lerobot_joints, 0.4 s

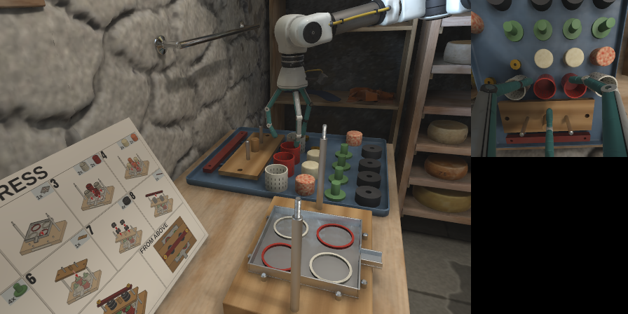R joints 85 64 -94 100 86 -81 -18, 565 -413 96, -1 1 -100, 59 81 0, 87, tips 0 -47 200, 47 27 200, -42 24 199. Torso joints 383. Base. Camera 432 450 453, 31 -85 -43, -95 -31 -6
{"j1.pos": 85.0, "j2.pos": 64.2, "j3.pos": -93.8, "j4.pos": 99.6, "j5.pos": 85.8, "j6.pos": -81.3, "j7.pos": -18.3, "grip.pos": 50, "thumb_x.pos": 0.0, "thumb_y.pos": -47.5, "thumb_z.pos": 199.7, "index_x.pos": 46.7, "index_y.pos": 27.0, "index_z.pos": 199.8, "middle_x.pos": -42.2, "middle_y.pos": 24.2, "middle_z.pos": 199.5, "t1.pos": 382.7, "forward.pos": 0.0, "left.pos": 0.0, "turn_left.pos": 0.0}

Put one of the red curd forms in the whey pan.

{"j1.pos": 84.2, "j2.pos": 64.4, "j3.pos": -93.8, "j4.pos": 97.9, "j5.pos": 85.1, "j6.pos": -80.3, "j7.pos": -20.8, "grip.pos": 38, "thumb_x.pos": 0.0, "thumb_y.pos": -35.6, "thumb_z.pos": 198.8, "index_x.pos": 34.6, "index_y.pos": 19.5, "index_z.pos": 198.8, "middle_x.pos": -29.3, "middle_y.pos": 16.8, "middle_z.pos": 198.5, "t1.pos": 382.7, "forward.pos": 0.1, "left.pos": -0.1, "turn_left.pos": 0.0}
